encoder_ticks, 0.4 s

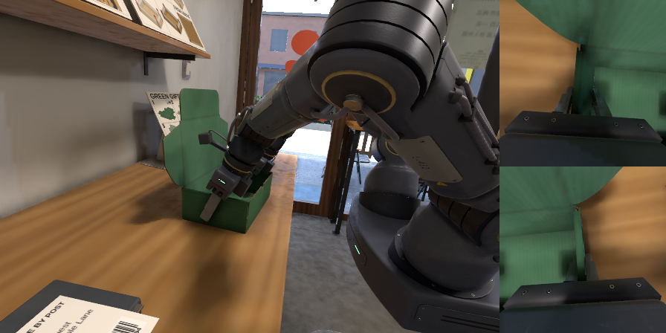R joints 8 39 32 116 -88 46 91, 490 -116 842, 45 -5 -89, -11 -99 0, 9. L joints 24 50 55 109 -89 58 69, 519 103 852, 42 -4 -91, -11 -99 0, 37. Torso joints 447. Base. Camera 355 634 1125, 15 -95 -28, -98 -18 9
2140,2492,2416,3366,1052,2575,3083,9,2318,2617,2670,3284,1032,2705,2833,37,447,0,0,2048

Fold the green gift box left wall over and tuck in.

2136,2503,2401,3376,1002,2567,3126,0,2333,2607,2662,3304,981,2675,2864,2,446,0,0,2048
